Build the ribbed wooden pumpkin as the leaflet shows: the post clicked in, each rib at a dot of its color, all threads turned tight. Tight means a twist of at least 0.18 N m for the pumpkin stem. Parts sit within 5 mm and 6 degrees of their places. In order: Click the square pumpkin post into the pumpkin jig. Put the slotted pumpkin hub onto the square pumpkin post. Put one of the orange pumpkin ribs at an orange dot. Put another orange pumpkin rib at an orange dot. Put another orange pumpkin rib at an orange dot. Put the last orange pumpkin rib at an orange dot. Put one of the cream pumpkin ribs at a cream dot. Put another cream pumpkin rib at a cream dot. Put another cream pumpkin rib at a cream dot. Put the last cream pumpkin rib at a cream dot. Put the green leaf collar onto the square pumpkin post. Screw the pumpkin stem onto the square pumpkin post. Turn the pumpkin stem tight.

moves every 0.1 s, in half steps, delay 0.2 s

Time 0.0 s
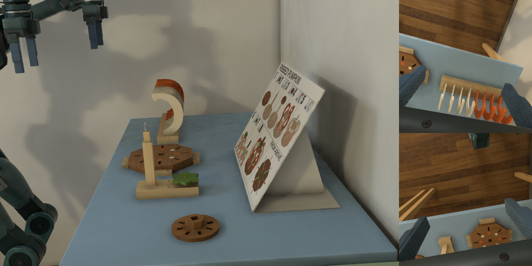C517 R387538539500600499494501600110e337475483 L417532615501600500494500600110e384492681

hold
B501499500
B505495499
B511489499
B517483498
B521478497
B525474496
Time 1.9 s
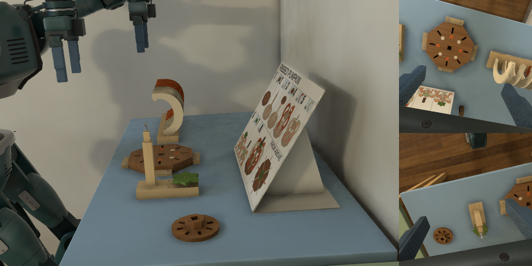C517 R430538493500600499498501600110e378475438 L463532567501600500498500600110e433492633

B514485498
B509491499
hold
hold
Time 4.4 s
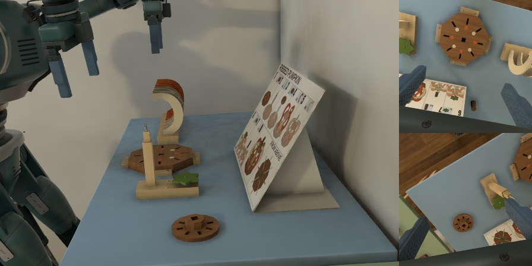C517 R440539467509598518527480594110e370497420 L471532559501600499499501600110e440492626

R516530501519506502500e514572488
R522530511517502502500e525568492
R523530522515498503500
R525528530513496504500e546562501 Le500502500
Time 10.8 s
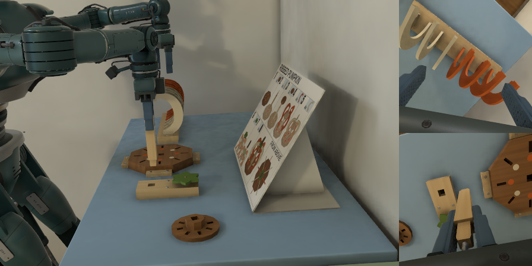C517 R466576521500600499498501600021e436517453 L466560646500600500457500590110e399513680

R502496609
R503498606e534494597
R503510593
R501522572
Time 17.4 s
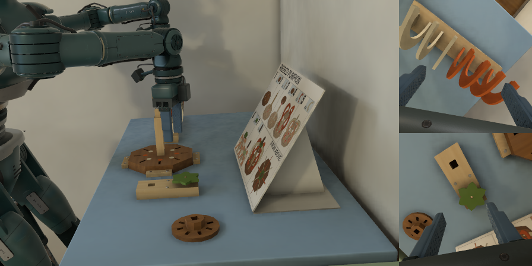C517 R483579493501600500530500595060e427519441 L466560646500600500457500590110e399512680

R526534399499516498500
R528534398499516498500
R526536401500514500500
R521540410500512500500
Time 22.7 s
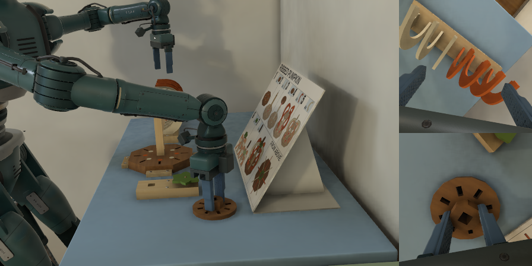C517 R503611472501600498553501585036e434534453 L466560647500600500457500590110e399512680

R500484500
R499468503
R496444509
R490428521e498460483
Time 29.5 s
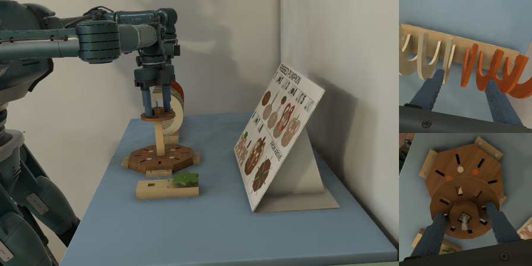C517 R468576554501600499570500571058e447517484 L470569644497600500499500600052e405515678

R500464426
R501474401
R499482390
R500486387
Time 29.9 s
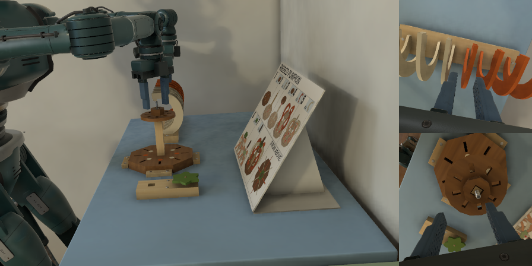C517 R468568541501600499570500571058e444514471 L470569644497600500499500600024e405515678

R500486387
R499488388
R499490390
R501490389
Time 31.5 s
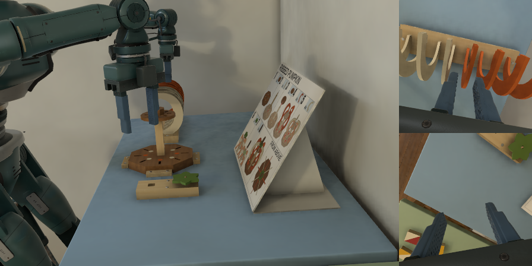C517 R468560457500600500570500571058e402514424 L470569644497600500499500600024e405515678

R501500502
hold
hold
L497512504
L497526506500498500500
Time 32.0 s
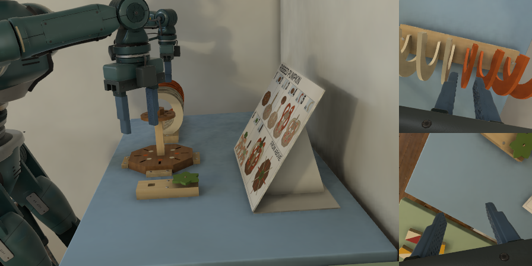C517 R468560457500600500570500571058e402514424 L470569644497600500499500600024e405515678

L497542506
L497548504
L496540502
L499528503
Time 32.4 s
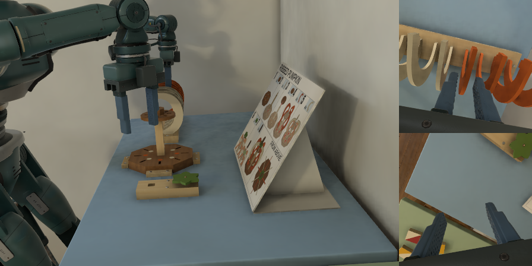C517 R468560457500600500570500571058e402514424 L469576645497600500498500600024e404517678

L500514500
hold
hold
hold
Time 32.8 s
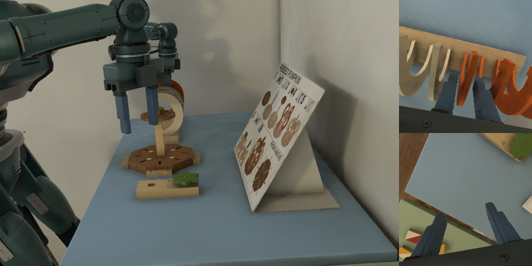C517 R468560457500600500570500571058e402514424 L469580645497600500498500600024e404518678

L500500500498500501476
hold
L500500500500500500500
hold
hold
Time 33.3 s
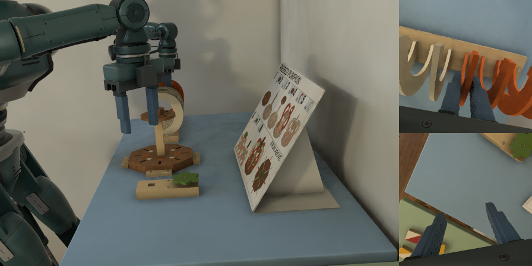C517 R468560457500600500570500571058e402514424 L469580645496600499498501600006e404519678

hold
L500492500
L500476500
L500458500
L500440500
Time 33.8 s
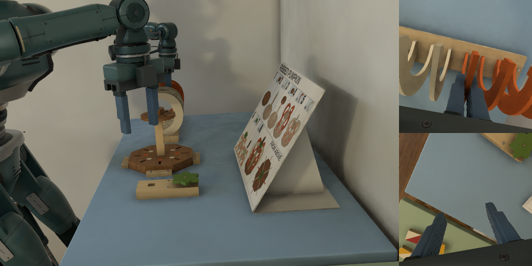C517 R468560457500600500570500571058e402514424 L469579645497600500498500600006e404518678

L500422500e499470498
Re500496500 L500404500e503464496
L500392500e506470495
L500388500e512470492
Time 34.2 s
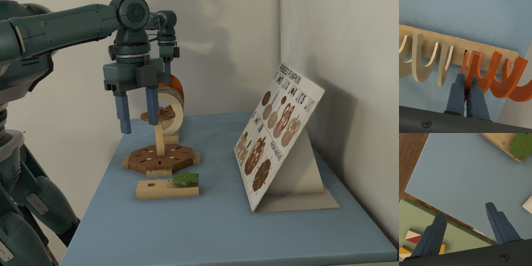C517 R468560457500600500570500571058e402515424 L469565645497600500498500600006e404513678

L499390498503498501500e514466488
L500390491502492499500
L496398479502480499500e516458483
L490412463500462500500e510440479
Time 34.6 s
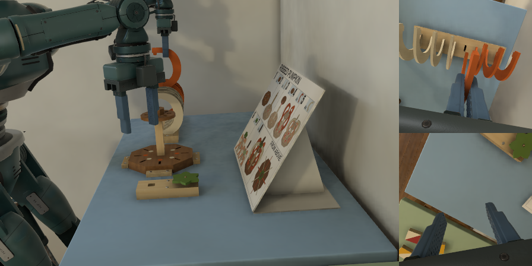C517 R468560457500600500570500571058e402514424 L469541644497600500497500600006e407506676

L484438447503446501500e502434479
L480470436503434501500e500448482
L478498428502428499500e504470487
L478518428502426499500e508486489
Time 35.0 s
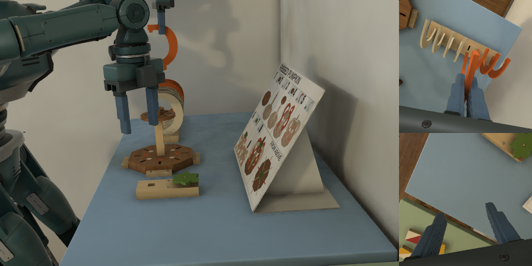C517 R468560457500600500570500571058e402514424 L467525636497600501466499594006e408494672

L478528428502426499500e512492489
L478530428502426499500e515490485
L478532428502426499500e516488483
L478532428501428497500e519486479
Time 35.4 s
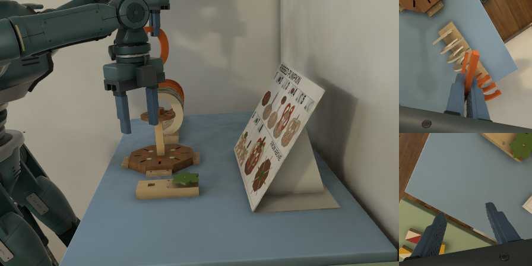C517 R468560457500600500570500571058e402514424 L462529620498600500423498563006e411491669

L479532430501428497500e520486478
L479530430499426498500e522484473
L479532430500426500500e529490469
L478532428500426500500
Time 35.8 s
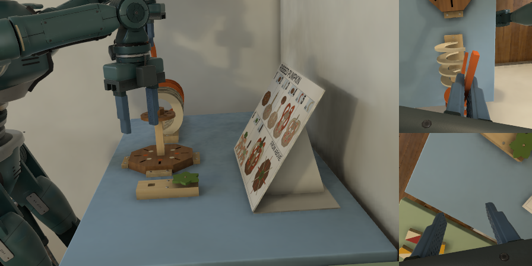C517 R468560457500600500570500571058e402514424 L458535605499600500401499516006e415488664

L478532428502426499500
L479532430501428497500
L478532428499428498500
L478532428499426498500
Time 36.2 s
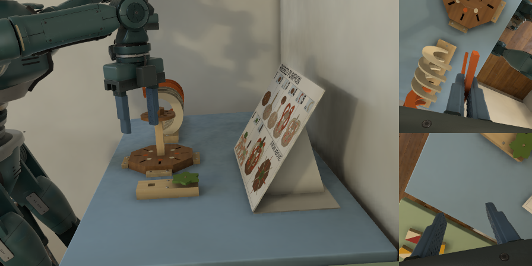C517 R468560457500600500570500571058e402514424 L454542589499600500407499463006e422485655

L479532430500426500500e525474440
L479530430500428500500
L481532429499428498500
L484536430499426498500
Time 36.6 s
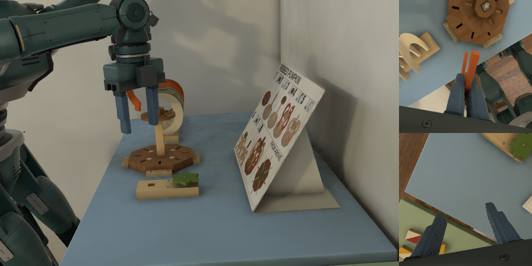C517 R468560457500600500570500571058e402514424 L450549574499600500439499421006e428480643

L487544432500430500500
L495556437500436500500
L507564453499452498500
L520568478499476498500
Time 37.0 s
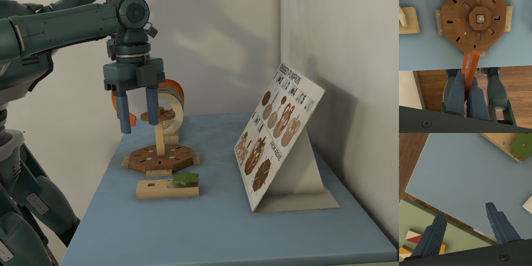C517 R468560457500600500570500571058e402514424 L446558559500600500486500401006e434478627

L522560495
L514544502e511518487
L504526500
hold
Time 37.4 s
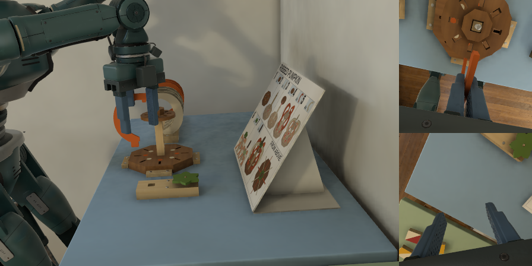C517 R468560457500600500570500571058e402514424 L450570555500600499502499400006e437483622

L498502501
hold
hold
L500500500
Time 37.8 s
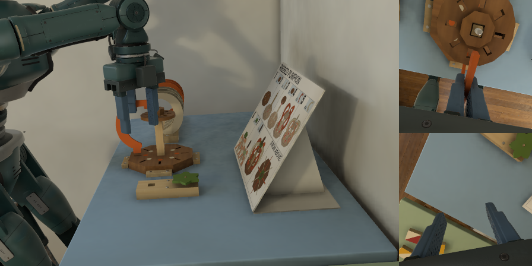C517 R468560457500600500570500571058e402514424 L450574555501600499502499400006e438484621

L499504503
L498508505
L499510503
L500510500
L500510500
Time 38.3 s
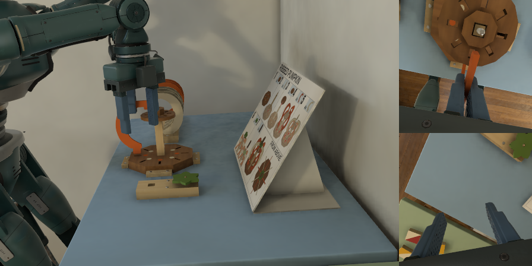C517 R468560457500600500570500571058e402514424 L450575556501600499502499400006e438484621

L500510500
L500510500
L500510500
L500510500
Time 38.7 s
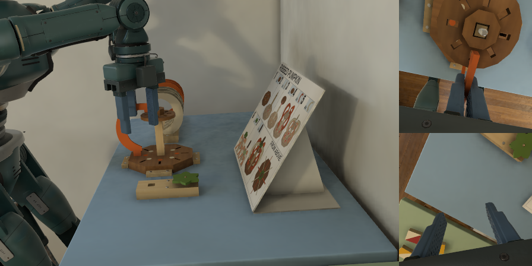C517 R468560457500600500570500571058e402514424 L450577556501600499502499400006e439485620

L500510500
L500510500
L500510500
L500510500
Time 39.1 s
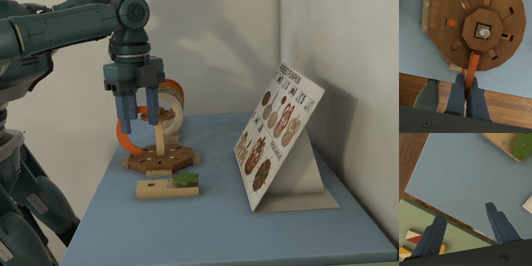C517 R468560457500600500570500571058e402514424 L450579556501600499502499400006e439486620

L498508501
L498504501
hold
hold
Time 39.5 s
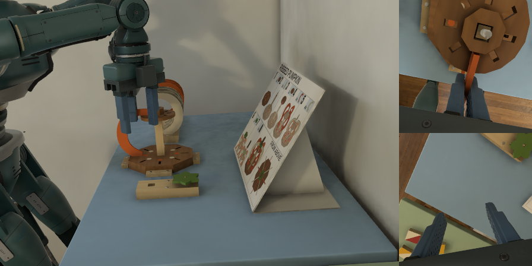C517 R468560457500600500570500571058e402514424 L450580555501600499502499400006e440487620

L500500500500500500500
hold
hold
hold
L500500500500500500519
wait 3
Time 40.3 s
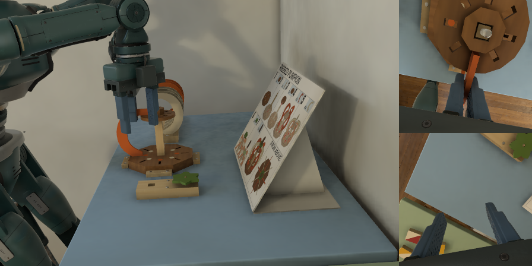C517 R468560457500600500570500571058e402514424 L450580555501600499502499400016e440487620

L500494500
L500480500
L499458503
L500428504
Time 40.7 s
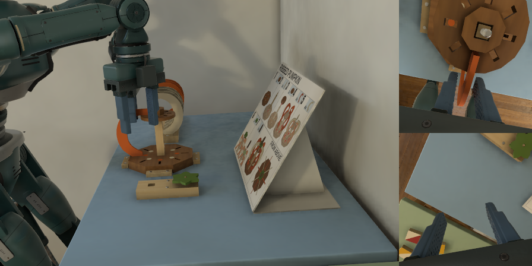C517 R468560457500600500570500571058e402514424 L450579555501600499502499400025e439486620

L504416516
L510426546501500502500
L515452578
L519480598
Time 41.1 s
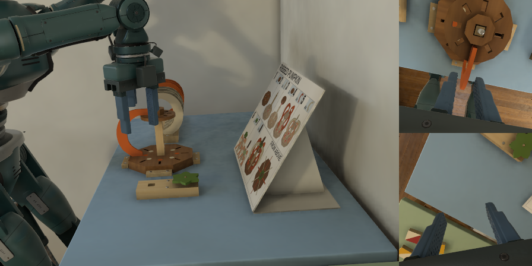C517 R468560457500600500570500571058e402514424 L451565558502600499502499400025e434479628

L520498604
L523506605501500502500e463514585
L523506605e459516577
L523506605501500502500e457522574
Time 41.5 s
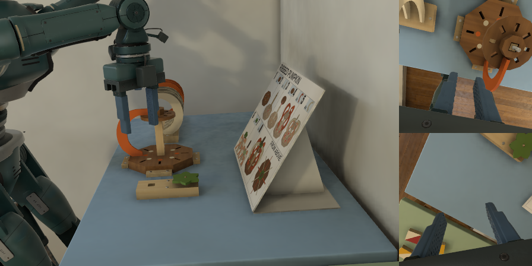C517 R468560457500600500570500571058e402514424 L454561579501600499502499400025e426481647

L521506606
L521506606501500502500e454542573
L524506607e455548566
L524506607501500502500
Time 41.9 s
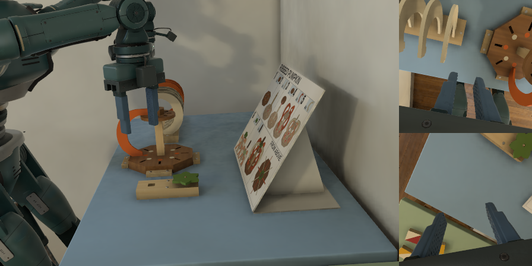C517 R468560457500600500570500571058e402514424 L459562601499600499502499400025e417488663

L523506605e458546549
L521506606501500502500
L521508606
L521506606501500502500
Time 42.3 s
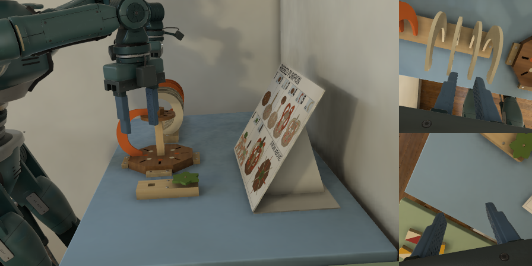C517 R468560457500600500570500571058e402514424 L463563624498600499502499400025e407497674

L521512602
L522526595
L517542577
L509558543
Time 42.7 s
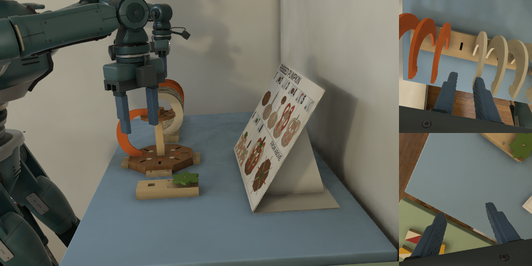C517 R468560457500600500570500571058e402514424 L468565646497600499502499400025e401503678

L503562514
L502550499
L501532497
hold
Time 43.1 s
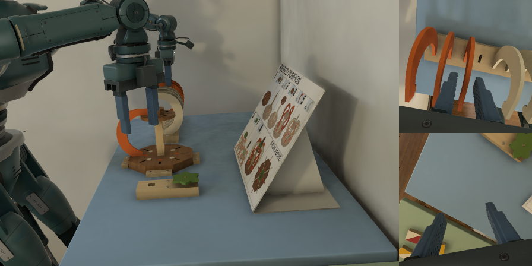C517 R468560457500600500570500571058e402514424 L469577654497600499502499400025e402507679

hold
L500500500
hold
L500500500501500502476
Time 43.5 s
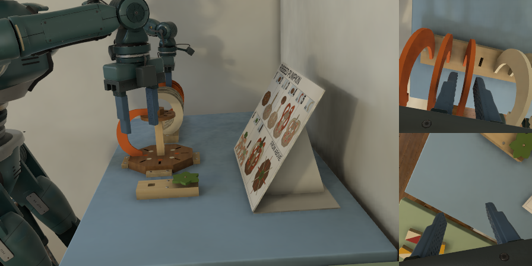C517 R468560457500600500570500571058e402514424 L469580654497600500502500400025e402507679

L497500499
hold
L497500499500498500500
hold
L500500500
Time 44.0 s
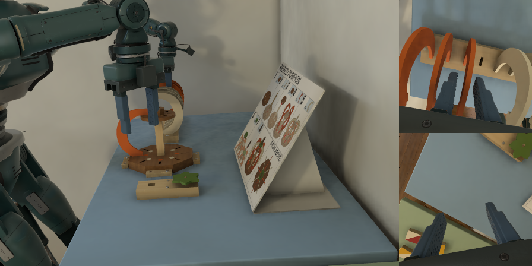C517 R468560457500600500570500571058e402514424 L469580654497600500502500400024e402507679

L500494500
L500482500
L500462500
L500444500
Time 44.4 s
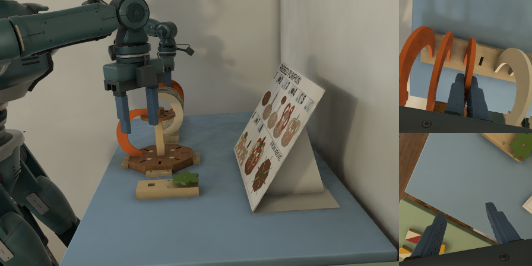C517 R468560457500600500570500571058e402514424 L469579654497600500503500400006e402507679

L500426500
L500406500
L501394497
L503390487
